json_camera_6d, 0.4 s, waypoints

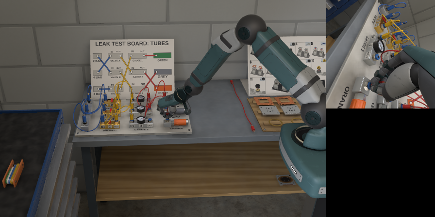R 20 30 1740, 6 60 80, -97 -15 19, 0, tips 15 40 123, 22 48 123, 5 60 125. Base. Camera 1797, 0 -86 -52
{"arm": {"position": [0.020, 0.030, 1.740], "rotation": [-0.238, 0.785, -0.572, -0.969, -0.153, 0.194], "gripper": 0.000, "thumb": [0.015, 0.040, 0.123], "index": [0.022, 0.048, 0.123], "middle": [0.005, 0.060, 0.125]}, "base": [0.000, 0.000, 0.000]}

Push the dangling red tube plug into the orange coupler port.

{"arm": {"position": [0.022, 0.044, 1.748], "rotation": [-0.230, 0.785, -0.576, -0.971, -0.144, 0.191], "gripper": 0.000, "thumb": [0.018, 0.063, 0.113], "index": [0.021, 0.043, 0.120], "middle": [0.005, 0.045, 0.118]}, "base": [0.000, 0.000, 0.000]}
